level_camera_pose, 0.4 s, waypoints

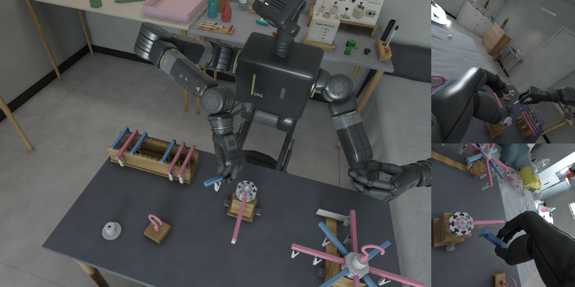R 67 649 483, -18 98 -11, 53 0 -85, 7, tips 15 35 124, 24 56 126, 6 56 125, -10 43 56, -22 42 51. L 385 531 420, -87 19 47, 48 1 88, 23, tips 15 -28 124, 23 -66 125, 6 -66 125, -10 -40 66, -21 -39 59. Base. Camera 861, 4 73 68, 100 -6 0
R517662371482598489553500415007t500500500i500500500m500500500r500500500l500500500 L596633355413519547548501588023t500500500i500500500m500500500r500500500l500500500 B500500500

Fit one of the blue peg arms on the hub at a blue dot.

R522676366481598489548500412000t502519493i498489496m500490495 L596633355414519547548501588023
